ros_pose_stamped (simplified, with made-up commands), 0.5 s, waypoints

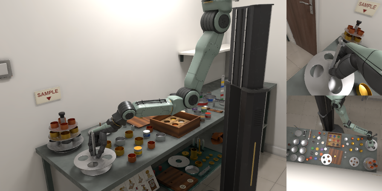R 732 120 73, 26 27 -93, 72 -70 0, 9, tips 20 37 149, 21 76 150, 9 54 76, -14 52 67. Camera 683 1171 657, -17 -94 -28, -98 19 -4
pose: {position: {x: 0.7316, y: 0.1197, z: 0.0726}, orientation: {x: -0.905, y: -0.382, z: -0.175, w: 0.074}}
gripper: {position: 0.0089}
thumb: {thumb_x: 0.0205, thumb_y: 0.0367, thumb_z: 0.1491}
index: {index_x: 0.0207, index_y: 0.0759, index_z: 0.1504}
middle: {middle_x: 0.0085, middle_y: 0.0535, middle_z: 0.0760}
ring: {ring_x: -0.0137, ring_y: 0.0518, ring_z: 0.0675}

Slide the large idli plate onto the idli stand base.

pose: {position: {x: 0.7318, y: 0.1197, z: 0.0514}, orientation: {x: -0.905, y: -0.381, z: -0.177, w: 0.074}}
gripper: {position: 0.0000}
thumb: {thumb_x: 0.0216, thumb_y: 0.0506, thumb_z: 0.1453}
index: {index_x: 0.0228, index_y: 0.0622, index_z: 0.1464}
middle: {middle_x: 0.0085, middle_y: 0.0535, middle_z: 0.0764}
ring: {ring_x: -0.0137, ring_y: 0.0517, ring_z: 0.0679}
